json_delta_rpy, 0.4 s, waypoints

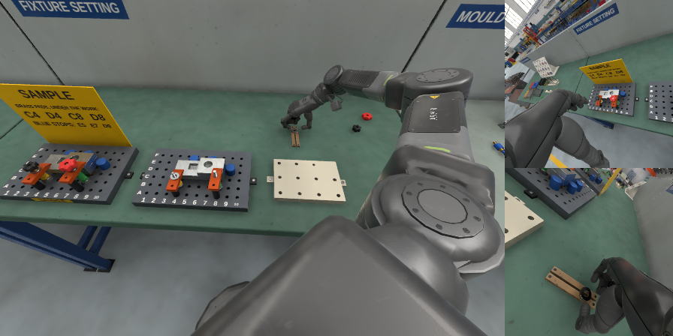R 429 -560 18, 0 0 -100, 65 76 0, 25, tips 17 19 106, 17 74 107, 6 44 74, -10 40 66, -22 39 59. L 428 164 430, 0 0 -100, -100 0 0, 96, tips 15 12 123, 21 -106 124, 4 -106 125, -13 -107 122, -28 -104 102. Base. Head -38 51. Camera 57 -49 546, 48 -39 -79, -62 -79 1

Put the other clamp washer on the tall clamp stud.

{"right": {"position": {"x": 0.8, "y": 0.9, "z": -10.7}, "rotation": {"roll": -0.1, "pitch": 0.0, "yaw": -0.1}, "grip": 0.19, "thumb": {"thumb_x": 0.0, "thumb_y": 4.0, "thumb_z": 0.0}, "index": {"index_x": 0.0, "index_y": -5.0, "index_z": 0.0}, "middle": {"middle_x": 0.0, "middle_y": 0.0, "middle_z": 0.1}, "ring": {"ring_x": 0.0, "ring_y": -0.1, "ring_z": -0.1}, "little": {"little_x": 0.2, "little_y": 0.0, "little_z": 0.0}}, "left": {"position": {"x": -0.2, "y": -0.2, "z": 0.1}, "rotation": {"roll": -0.1, "pitch": 0.0, "yaw": 0.0}}, "base": {"forward": 0.1, "left": 0.1, "turn_left": 0.0}, "head": {"pan": -0.1, "tilt": 0.0}}
